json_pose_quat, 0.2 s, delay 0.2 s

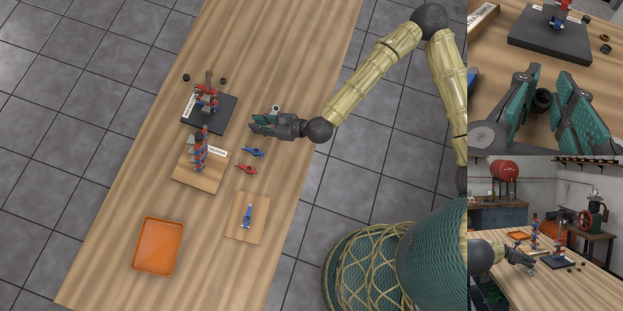R 787 -214 34, 87 -1 -49, -1 -100 0, 23. Camera 689 436 1364, 9 -36 -93, -94 -35 4
{"arm": {"position": [0.787, -0.214, 0.034], "rotation": [0.003, 0.864, -0.005, 0.503], "gripper": 0.023}}

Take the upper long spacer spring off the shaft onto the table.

{"arm": {"position": [0.788, -0.215, 0.034], "rotation": [0.003, 0.865, -0.005, 0.502], "gripper": 0.044}}
